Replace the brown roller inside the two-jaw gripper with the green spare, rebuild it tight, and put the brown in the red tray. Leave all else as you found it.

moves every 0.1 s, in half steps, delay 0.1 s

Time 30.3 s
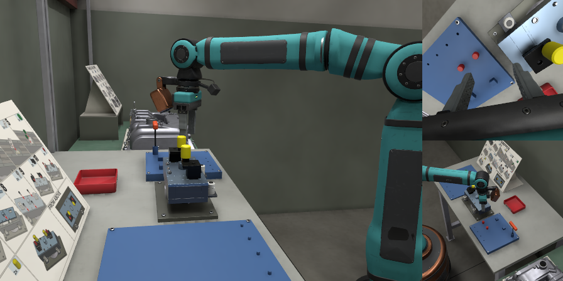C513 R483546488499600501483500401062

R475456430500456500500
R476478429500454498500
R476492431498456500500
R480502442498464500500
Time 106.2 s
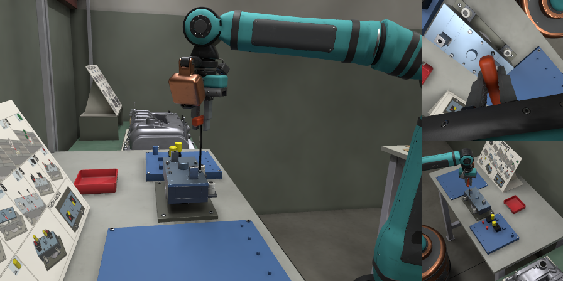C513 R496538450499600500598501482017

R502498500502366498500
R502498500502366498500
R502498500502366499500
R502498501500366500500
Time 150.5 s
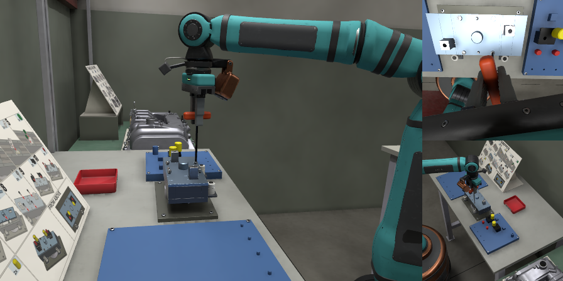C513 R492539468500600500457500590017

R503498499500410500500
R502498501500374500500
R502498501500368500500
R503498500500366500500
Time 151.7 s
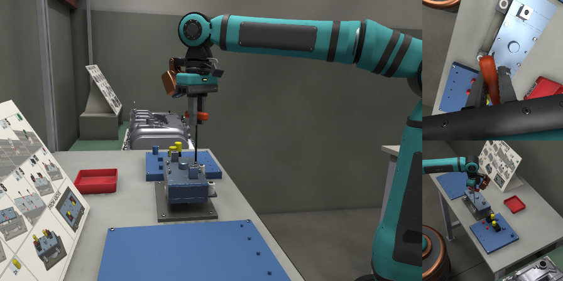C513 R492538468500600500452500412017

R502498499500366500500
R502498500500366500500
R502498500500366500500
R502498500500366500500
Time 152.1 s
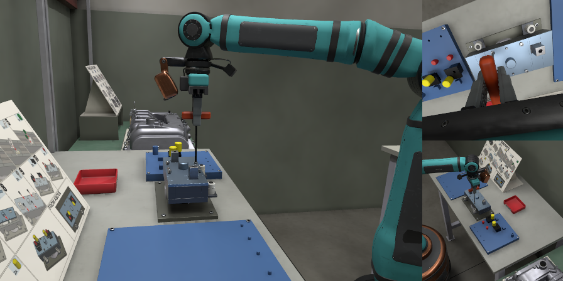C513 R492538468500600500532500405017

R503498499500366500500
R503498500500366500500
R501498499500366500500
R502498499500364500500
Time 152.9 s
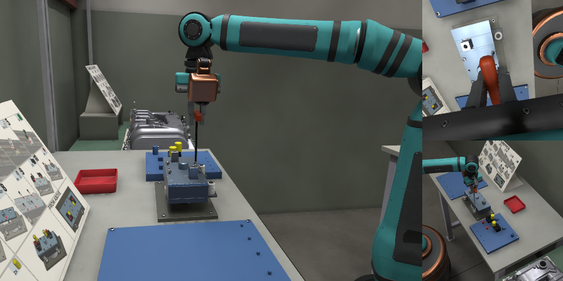C513 R492538468500600500592500539017

R503498499503372499500
R503492500503412500500
R503488500500464500500
R503486501500534500500
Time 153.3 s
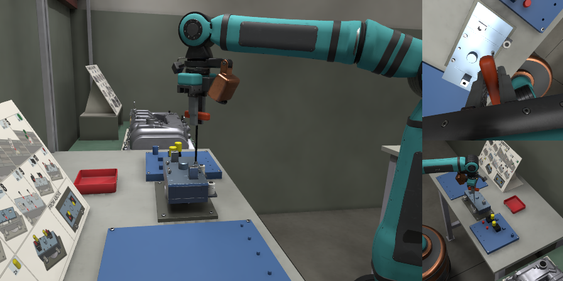C513 R492538468500600500547500589017

R502490499500588500500
R501496497500622500500
R502498499500632500500
R501498498500634500500
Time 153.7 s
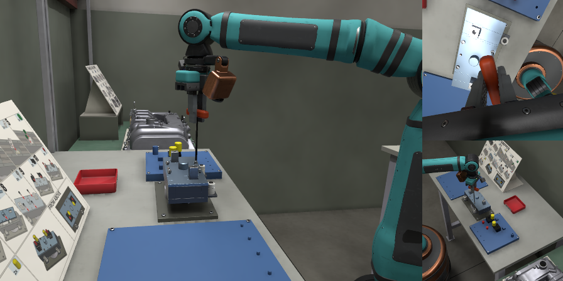C513 R492537468500600500589500545017

R502498501500634500500
R500498500499634502500
R502498500500634502500
R502496500500634502500
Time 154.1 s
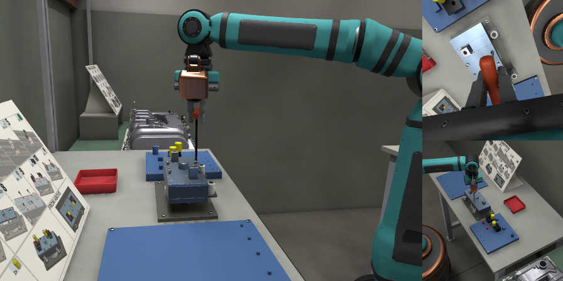C513 R492537468500600500597500475017

R502496499500634500500
R503496501500634500500
R503498500500634500500
R503498499502634501500
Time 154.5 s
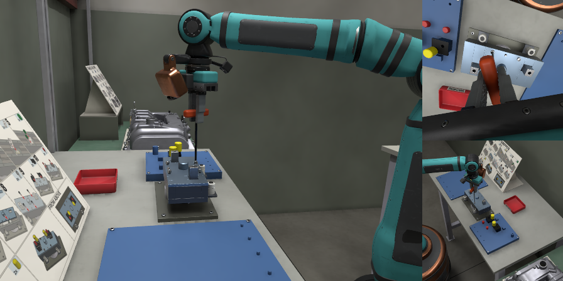C513 R492537468500600500538500407017

R503498499502634501500
R502498498500634500500
R502498500500634500500
R502498500500634500500
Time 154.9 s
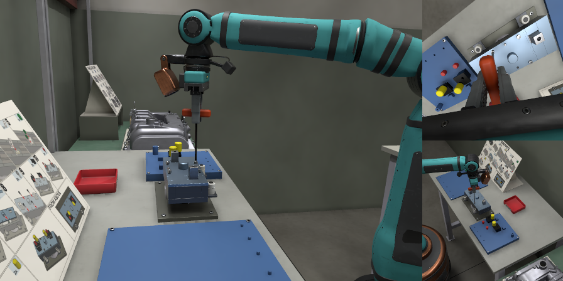C513 R492537468500600500467500405017

R503498501500634500500
R504496499500634500500
R504496498500634500500
R503496499500634500500
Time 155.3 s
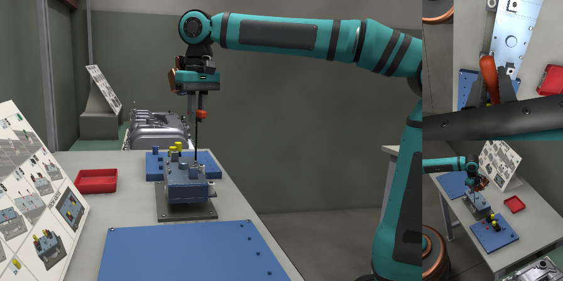C513 R492537468500600500405500470017

R503498499500634500500
R502498498500636500500
R502498498500636500500
R501498497500634500500
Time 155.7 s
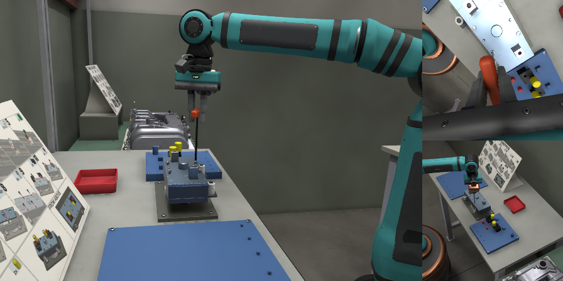C513 R492537468499600500409500541017

R502498499500626500500
R501500499499588499500
R503502500
R503506499500512500500
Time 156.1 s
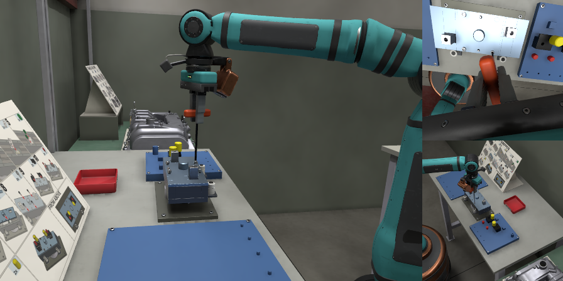C513 R492537468500600500454500589017

R503506499500502500500
R503504499
hold
hold
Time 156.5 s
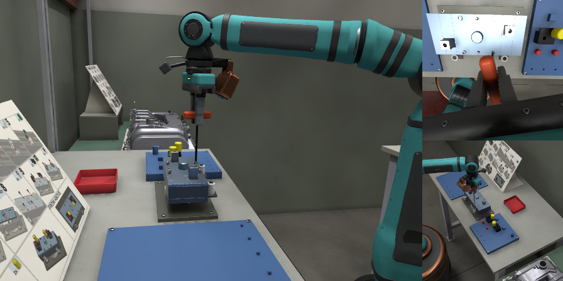C513 R492538468500600500457500590017

hold
R503498499500454500500
R503498499500408500500
R502498501500374500500
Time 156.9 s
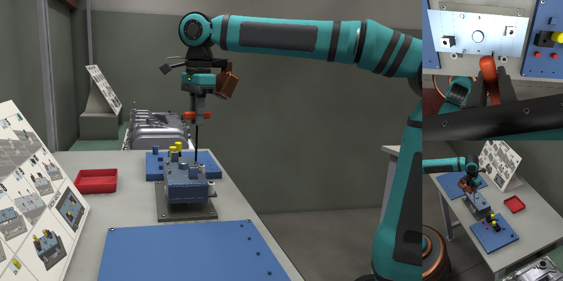C513 R492538468500600500437500578017

R503498500500368500500
R502498499501366502500
R502498499501366502500
R502498499500366500500
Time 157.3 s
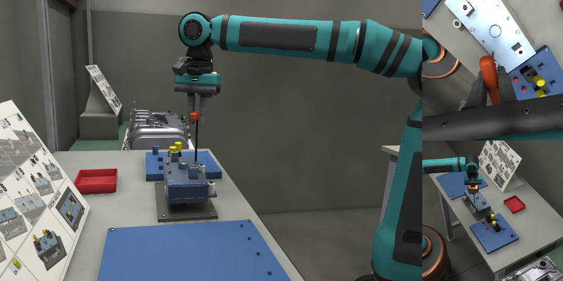C513 R492538468500600500400500507017

R502498500500366500500
R502498500500366500500
R503498499500366500500
R501498498500366500500
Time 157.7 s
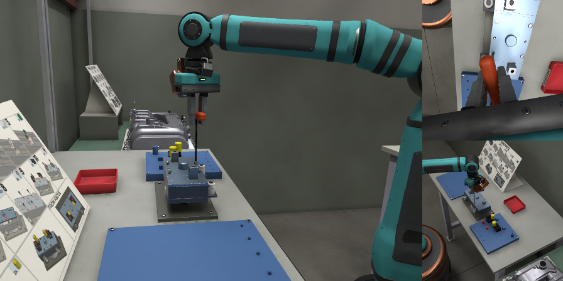C513 R492538468500600500435500424017

R501498499500364500500
R502498499500364500500
R502498499498366501500
R502498500498366500500
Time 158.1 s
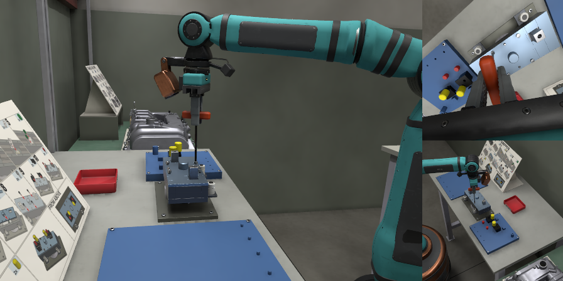C513 R492538468500600500512500401017

R502498500500366500500
R502498498500366500500
R503498499500366500500
R503498500500366500500
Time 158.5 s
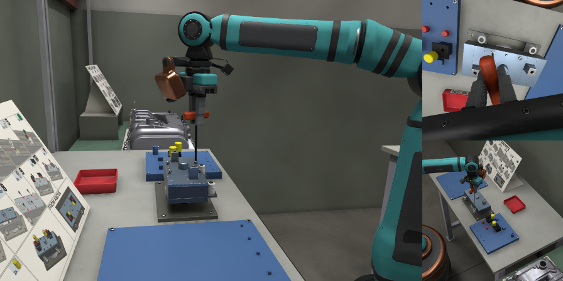C513 R492538468500600500574500433017

R501498499500366500500
R502498499500366500500
R502498499500366500500
R502498500500364500500
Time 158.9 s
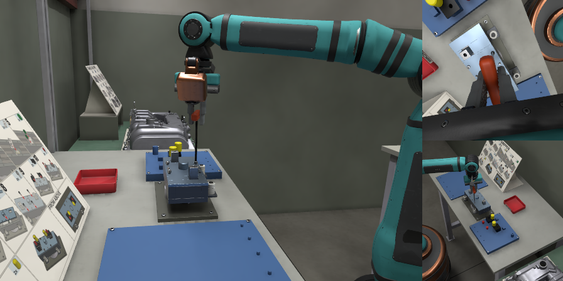C513 R492538468500600500598500520017

R502498498500364500500
R503498499502366501500
R503498499502374501500
R503492500500412500500
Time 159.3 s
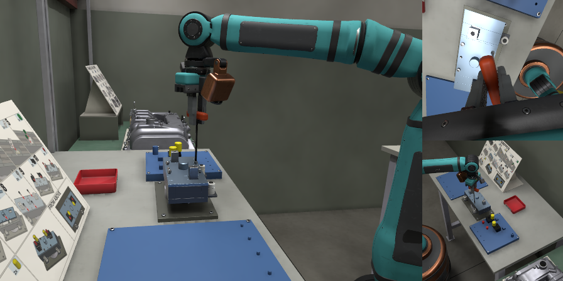C513 R492538468500600500561500579017

R503488500500462500500
R502486499502534499500
R502490499502588499500
R502494499500624500500
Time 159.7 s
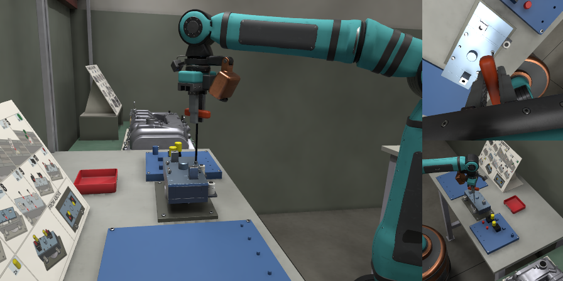C513 R492537468500600500571500570017

R500498500498632501500
R501498498499634502500
R501498498500634500500
R502498499500634500500
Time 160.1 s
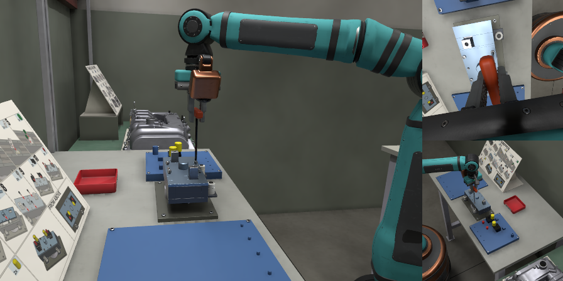C513 R492537468500600500600500495017

R502498500500634500500
R502498500500634502500
R503498501501634502500
R503498501501634502500
